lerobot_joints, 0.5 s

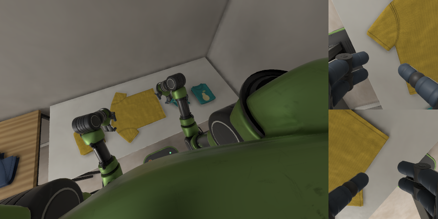R joints -1 -2 132 24 -96 151, 446 -169 320, 0 0 -100, -76 -65 0, 36, tips 0 -27 146, 12 26 147, -12 26 147. L joints -2 -10 140 14 -92 164, 403 182 320, 0 0 -100, 92 -40 0, 36, tips 0 27 145, 12 -26 147, -12 -26 147. Torso joints 768. Base. Camera 88 -24 972, 39 -17 -90, -39 -92 0
{"right_j1.pos": -1.1, "right_j2.pos": -2.2, "right_j3.pos": 131.9, "right_j4.pos": 24.0, "right_j5.pos": -96.1, "right_j6.pos": 150.8, "right_grip.pos": 29, "right_thumb_x.pos": 0.0, "right_thumb_y.pos": -27.0, "right_thumb_z.pos": 145.7, "right_index_x.pos": 11.5, "right_index_y.pos": 26.0, "right_index_z.pos": 146.8, "right_middle_x.pos": -11.5, "right_middle_y.pos": 26.0, "right_middle_z.pos": 146.8, "left_j1.pos": -2.3, "left_j2.pos": -10.2, "left_j3.pos": 139.9, "left_j4.pos": 13.6, "left_j5.pos": -91.8, "left_j6.pos": 163.7, "left_grip.pos": 29, "left_thumb_x.pos": 0.0, "left_thumb_y.pos": 27.4, "left_thumb_z.pos": 145.3, "left_index_x.pos": 11.5, "left_index_y.pos": -26.0, "left_index_z.pos": 146.8, "left_middle_x.pos": -11.5, "left_middle_y.pos": -26.0, "left_middle_z.pos": 146.8, "t1.pos": 768.2, "forward.pos": 0.0, "left.pos": 0.0, "turn_left.pos": 0.0}

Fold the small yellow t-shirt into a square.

{"right_j1.pos": -1.1, "right_j2.pos": -2.5, "right_j3.pos": 131.6, "right_j4.pos": 24.0, "right_j5.pos": -95.5, "right_j6.pos": 150.5, "right_grip.pos": 29, "right_thumb_x.pos": 0.0, "right_thumb_y.pos": -27.3, "right_thumb_z.pos": 145.8, "right_index_x.pos": 11.5, "right_index_y.pos": 26.4, "right_index_z.pos": 146.9, "right_middle_x.pos": -11.5, "right_middle_y.pos": 26.4, "right_middle_z.pos": 146.9, "left_j1.pos": -2.4, "left_j2.pos": -10.6, "left_j3.pos": 139.6, "left_j4.pos": 13.5, "left_j5.pos": -91.1, "left_j6.pos": 163.6, "left_grip.pos": 29, "left_thumb_x.pos": 0.0, "left_thumb_y.pos": 27.6, "left_thumb_z.pos": 146.0, "left_index_x.pos": 11.5, "left_index_y.pos": -26.4, "left_index_z.pos": 146.9, "left_middle_x.pos": -11.5, "left_middle_y.pos": -26.4, "left_middle_z.pos": 146.9, "t1.pos": 715.1, "forward.pos": 0.1, "left.pos": 0.1, "turn_left.pos": 0.0}
